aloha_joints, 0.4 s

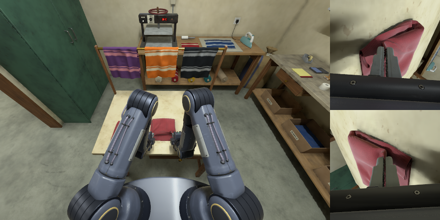R joints -23 73 -14 124 7 -62 -86, 465 -61 833, 75 20 -63, -64 1 -77, 2. L joints -30 75 -27 126 -1 -63 -71, 466 89 833, 75 -21 -63, 64 -1 77, 3. Torso joints 591. Base. Head 0 50. Camera 50 0 1601, 64 0 -77, 0 -100 0
[-0.520, 1.317, -0.471, 2.192, -0.026, -1.093, -1.247, 0.03, -0.402, 1.272, -0.244, 2.169, 0.124, -1.084, -1.493, 0.02, 0.591, 0.000, 0.000, 0.000, 0.000, 0.872]

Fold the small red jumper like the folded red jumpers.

[-0.520, 1.317, -0.470, 2.194, -0.026, -1.094, -1.246, 0.20, -0.404, 1.273, -0.244, 2.173, 0.125, -1.087, -1.492, 0.20, 0.591, 0.000, 0.000, 0.000, 0.002, 0.871]
